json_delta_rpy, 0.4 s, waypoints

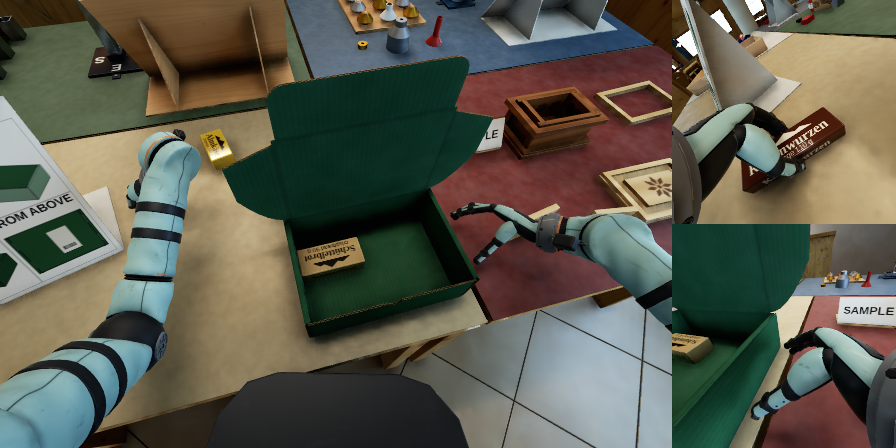R 431 -241 51, -17 75 -64, 97 22 0, 81, tips 13 -10 103, 17 89 104, 3 90 105. L 531 392 16, 28 8 -96, 27 -96 0, 38, tips 13 -13 105, 17 -63 105, 4 -65 105. Base. Head 1 50. Camera 142 0 557, 53 1 -85, 2 -100 0

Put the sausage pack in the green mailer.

{"right": {"position": {"x": 0.0, "y": -0.1, "z": 0.0}, "thumb": {"thumb_x": 0.1, "thumb_y": 0.0, "thumb_z": 0.1}, "index": {"index_x": -0.1, "index_y": 0.0, "index_z": 0.0}, "middle": {"middle_x": 0.1, "middle_y": -0.6, "middle_z": 0.0}}, "left": {"position": {"x": -3.9, "y": -0.4, "z": 12.5}, "rotation": {"roll": 0.0, "pitch": 0.1, "yaw": -0.5}, "grip": 0.27, "thumb": {"thumb_x": 2.0, "thumb_y": -25.5, "thumb_z": -7.1}, "index": {"index_x": 0.1, "index_y": 18.0, "index_z": -5.1}, "middle": {"middle_x": 0.0, "middle_y": 9.4, "middle_z": -1.9}}, "head": {"pan": -0.2, "tilt": 0.0}}
